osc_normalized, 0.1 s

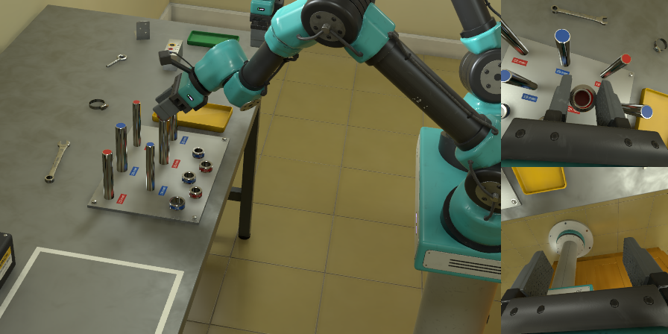R 582 -275 213, 0 0 -100, 0 -100 0, 94. L 752 41 151, 74 10 -67, 13 -99 0, 34. Camera 337 1630 1122, 11 -82 -57, -98 -17 6

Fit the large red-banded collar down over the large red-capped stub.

[0.000, 0.000, 0.000, 0.000, 0.000, 0.000, -1.00, 0.001, 0.000, -0.013, 0.000, 0.000, 0.000, 0.36]
